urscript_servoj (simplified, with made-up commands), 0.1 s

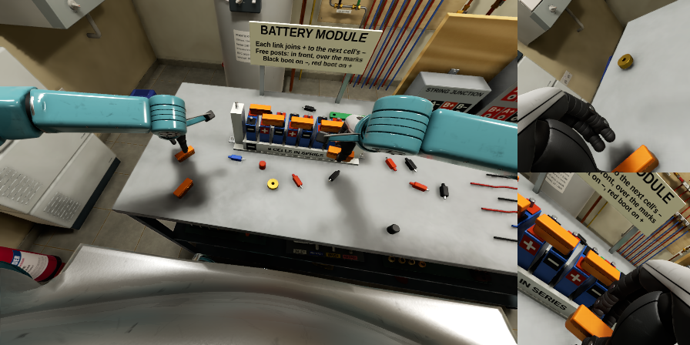R joints 76 42 -83 129 39 -96 92, 440 -151 142, 0 1 -100, 98 -18 0, 14, tips 15 30 124, 24 60 125, 6 60 125. L joints 83 51 -104 113 41 -91 122, 468 298 60, 0 0 -100, -64 -77 0, 35, tips 15 -22 125, 24 -72 125, 6 -72 125. Torso joints 359. Base. Camera 118 9 540, 51 7 -86, 14 -99 0
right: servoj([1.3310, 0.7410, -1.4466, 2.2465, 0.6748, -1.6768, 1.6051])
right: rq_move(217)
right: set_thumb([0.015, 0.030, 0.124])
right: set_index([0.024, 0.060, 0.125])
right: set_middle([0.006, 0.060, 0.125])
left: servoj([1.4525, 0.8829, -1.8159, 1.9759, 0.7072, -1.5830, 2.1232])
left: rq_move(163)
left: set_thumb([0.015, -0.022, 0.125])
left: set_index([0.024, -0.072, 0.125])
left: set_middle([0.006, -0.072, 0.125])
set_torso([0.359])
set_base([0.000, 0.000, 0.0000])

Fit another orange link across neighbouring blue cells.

right: servoj([1.3579, 0.8772, -1.4118, 2.2798, 0.7417, -1.6088, 1.5142])
right: rq_move(255)
right: set_thumb([0.017, 0.054, 0.116])
right: set_index([0.022, 0.047, 0.121])
right: set_middle([0.005, 0.049, 0.120])
left: servoj([1.4547, 0.8847, -1.8152, 1.9775, 0.7086, -1.5831, 2.1204])
left: set_index([0.024, -0.071, 0.125])
left: set_middle([0.006, -0.071, 0.125])
set_base([0.000, 0.000, 0.0003])
